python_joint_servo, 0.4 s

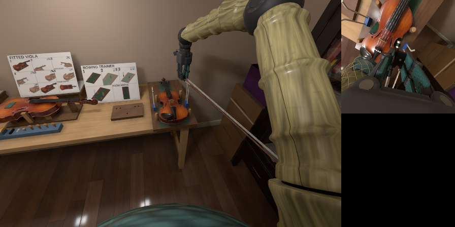R joints 124 8 23 62 -24 -67 -5, 954 -160 269, -1 1 -100, 37 -93 -1, 27. Torso joints 674. Base. Head -5 43. Camera 132 -9 706, 73 -6 -68, -9 -100 0
arm.servo_j([2.161, 0.141, 0.395, 1.085, -0.428, -1.174, -0.084])
arm.gripper.move(0.027)
torso.move(0.674)
base.move(0.000, 0.000, 0.000)
head.move(-0.087, 0.750)

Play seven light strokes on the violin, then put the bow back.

arm.servo_j([2.161, 0.138, 0.394, 1.083, -0.427, -1.177, -0.082])
arm.gripper.move(0.000)
base.move(0.046, 0.005, 0.230)
